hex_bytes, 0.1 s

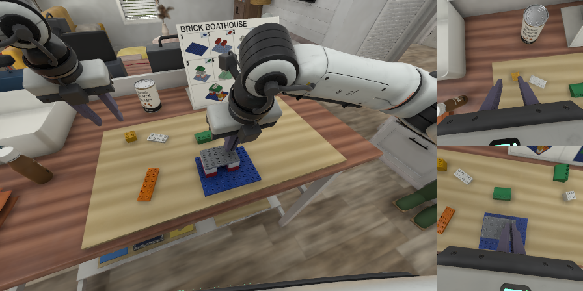R 30 320 285, -10 94 33, 95 0 30, 4. L -308 285 356, -13 93 34, 93 0 36, 44. Base. Camera 405, 0 75 66, 100 0 0

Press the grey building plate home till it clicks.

7F780181D800800800F1A800800800800800800A74800800800
